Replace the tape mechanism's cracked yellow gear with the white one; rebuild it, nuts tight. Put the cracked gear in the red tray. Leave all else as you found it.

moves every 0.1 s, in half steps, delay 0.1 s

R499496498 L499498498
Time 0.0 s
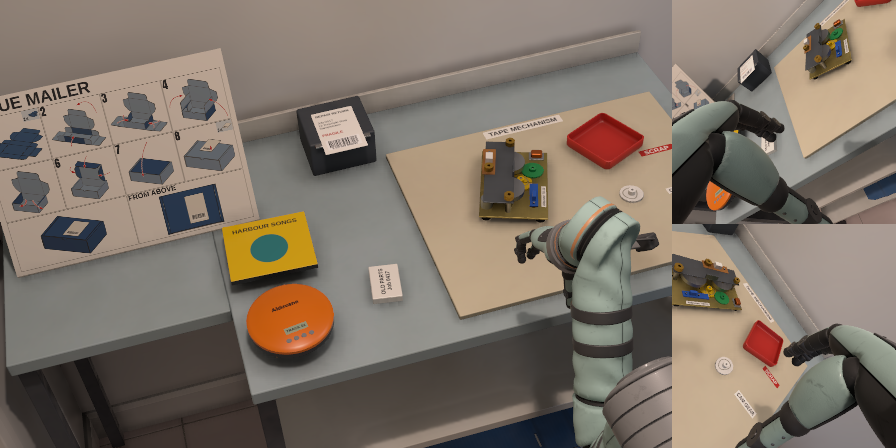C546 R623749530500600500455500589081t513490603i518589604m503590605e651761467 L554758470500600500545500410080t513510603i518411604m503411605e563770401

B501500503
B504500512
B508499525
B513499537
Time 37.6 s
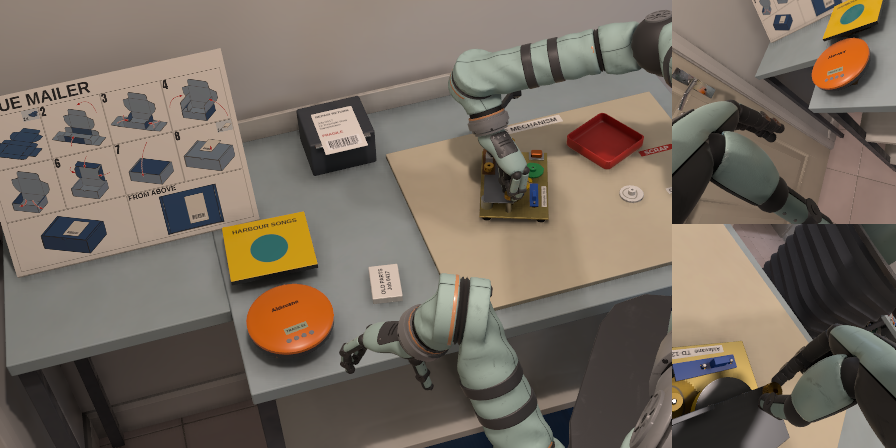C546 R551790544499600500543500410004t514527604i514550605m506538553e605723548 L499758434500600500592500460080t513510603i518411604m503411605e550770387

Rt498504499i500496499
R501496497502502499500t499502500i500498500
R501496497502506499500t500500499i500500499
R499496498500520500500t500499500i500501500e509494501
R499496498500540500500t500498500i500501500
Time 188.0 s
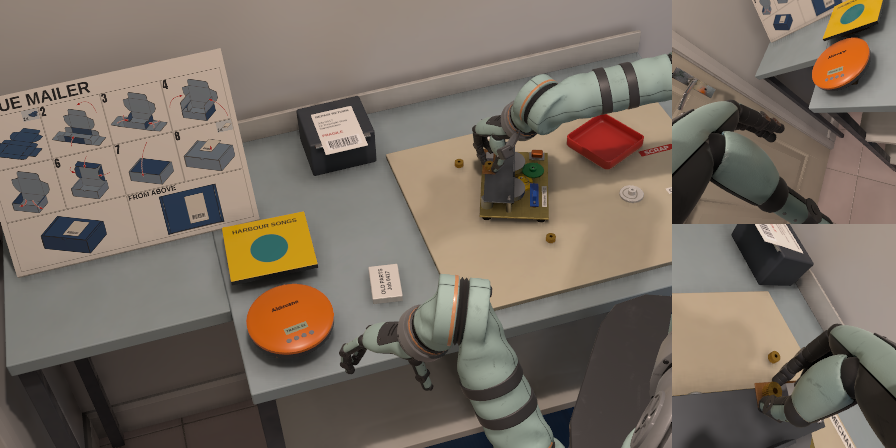C546 R545789562500600500439500580005t513526605i513551606m506536562e633731543 L499758434500600500592500460080t513510603i518411604m503411605e550770387

R503496497500496500500t500504499i501494498m500500499
R501498497500494500500t500508497i501489496m500500498
R501498497500482500500t501511497i502487495m500500497
R503496495500464500500t501510497
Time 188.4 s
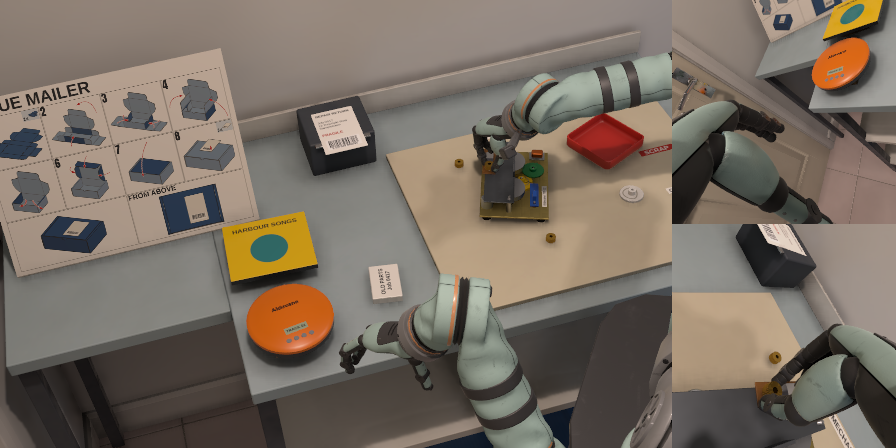C546 R545789562500600500436500577004t513527604i513550606m506536561e633731543 L499758434500600500592500460080t513510603i518411604m503411605e550770387

R504496494500440500500m500500497
R504498494497414499500
R504498494497406499500m500500497
R503494497501414502500
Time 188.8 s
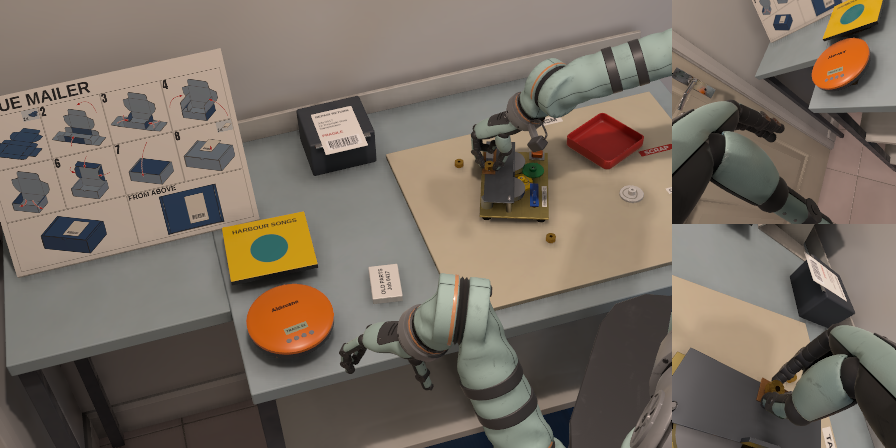C546 R545790562502600499406502535002t512529604i513552606m506537558e635721547 L499758434500600500592500460080t513510603i518411604m503411605e550770388

R503494501501420502500
R503494501500414500500t502507498m500500497
R501494497498406501500
R499494496497420503500
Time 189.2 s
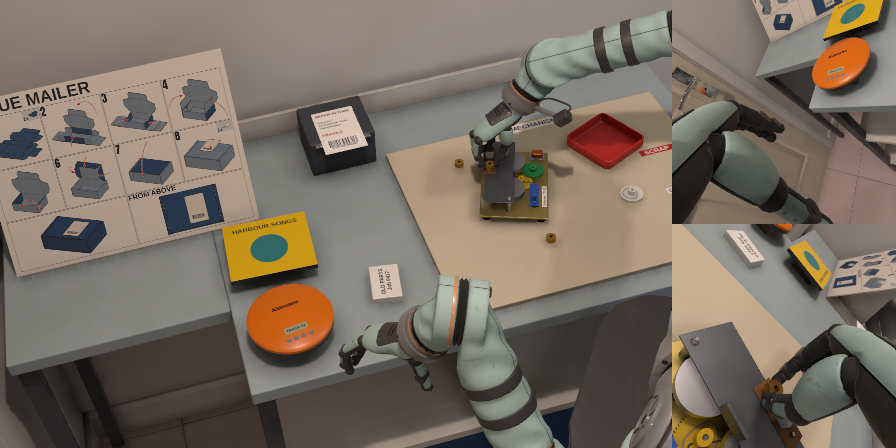C546 R545789562501600501404502471002t513529604i513552606m506537555e631717549 L499758434500600500592500460080t513510603i518411604m503411605e550770387

R499494496499444503500
R501494496500472500500m500501499
hold
R501496496500498500500
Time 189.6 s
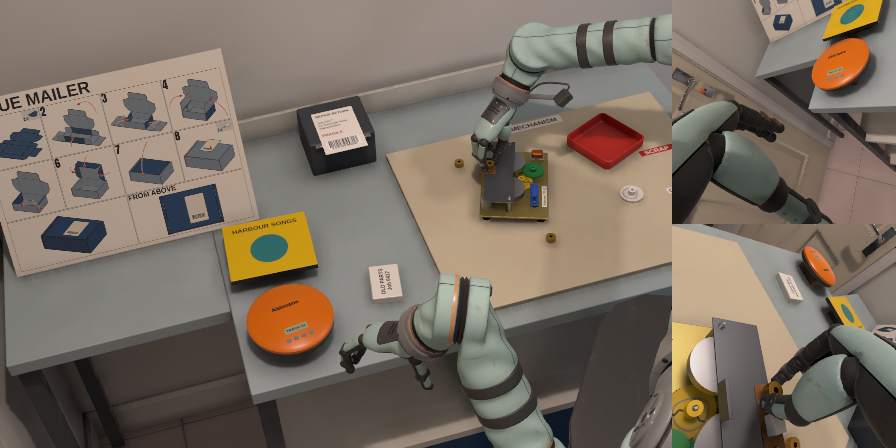C546 R545789562500600500420500440003t513528604i514550606m506537554e625723548 L499758434500600500592500460080t513510603i518411604m503411605e550770388

hold
R501496497
R501494497t502510497m500500499
R501486497500502500500
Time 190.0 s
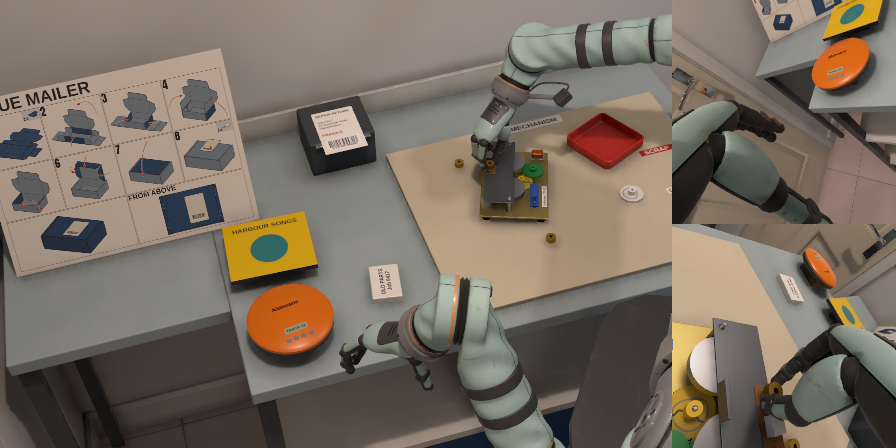C546 R545789562500600499420500439004t512527604i514550606m506538553e624724548 L499758434500600500592500460080t513510603i518411604m503411605e550770387

R502478499500504500500
R504476511500512500500
R504476524500520500500
R503482541502526499500
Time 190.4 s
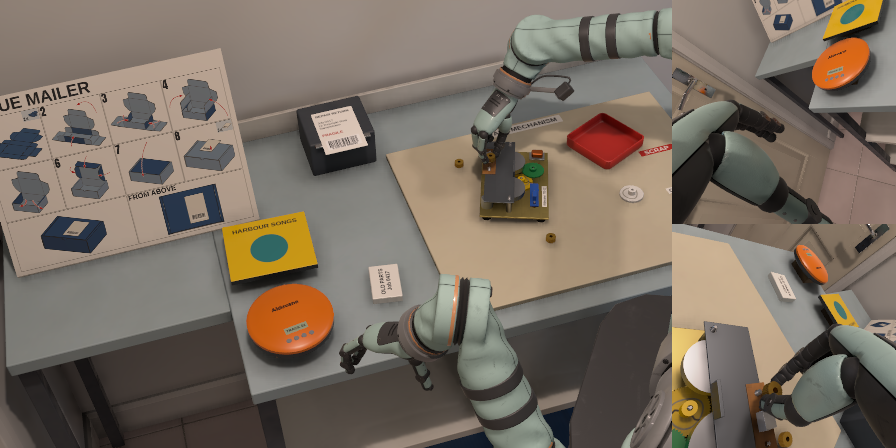C546 R545785564500600499417500445004t513527604i514550606m506538552e625721549 L499758434500600500592500460080t513510603i518411604m503411605e550770387

R506488555502532499500
R506492561500536500500
R506498561500538500500
R507510559503538501500
